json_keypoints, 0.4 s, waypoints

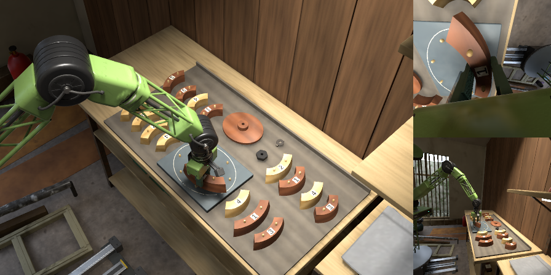R 915 -38 97, 1 0 -100, -79 -62 0, 33. Base. Camera 651 -874 1372, 20 61 -77, 94 -34 -2
{"arm": {"points": [914.3, -37.3, 217.1, 935.9, -21.4, 97.1, 893.9, -54.3, 97.1]}, "base": [0.0, 0.0, 0.000]}

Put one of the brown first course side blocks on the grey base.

{"arm": {"points": [877.8, 25.0, 193.8, 896.9, 32.4, 73.9, 860.2, 17.2, 73.7]}, "base": [0.0, -0.1, 0.000]}
